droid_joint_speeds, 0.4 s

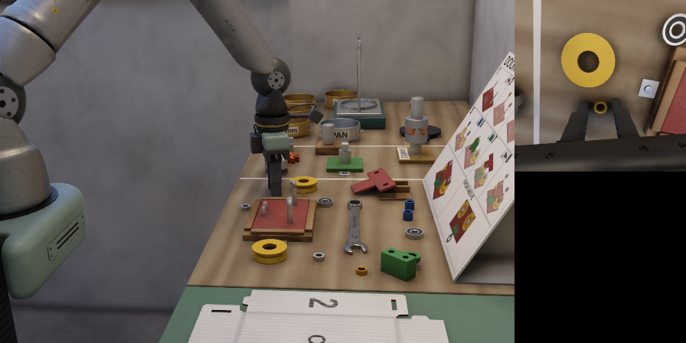R joints 33 46 -18 104 24 34 9, 389 -380 13, 0 0 -100, -97 -26 0, 31. Torso joints 525. Camera -811 -531 459, 94 14 -32, 14 -99 -4

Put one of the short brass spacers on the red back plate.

[-0.01, -0.02, -0.01, 0.00, -0.01, 0.02, 0.00, 1.00, 0.000]
